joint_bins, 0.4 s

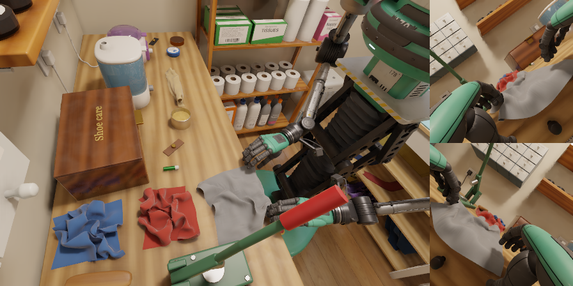R joints -13 13 -48 89 -97 -34 106, 348 30 8, 62 16 -77, 74 20 64, 65, tips 15 7 124, 21 87 125, 4 87 125, -13 88 122, -27 89 109. L joints -32 28 -14 97 29 19 -10, 345 206 6, 63 -16 -76, -73 20 -65, 65, tips 15 -7 124, 21 -87 125, 4 -87 125, -13 -87 122, -27 -88 109. Torso joints 441. Base. Camera 647 362 614, -24 -58 -78, -96 27 10

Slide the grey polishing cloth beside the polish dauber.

141 125 124 112 119 124 146 151 128 130 127 128 127 128 128 126 128 128 126 128 128 129 128 147 125 111 95 118 183 139 148 128 125 128 128 131 128 128 132 129 128 131 128 128 131 128 128 128 128 128
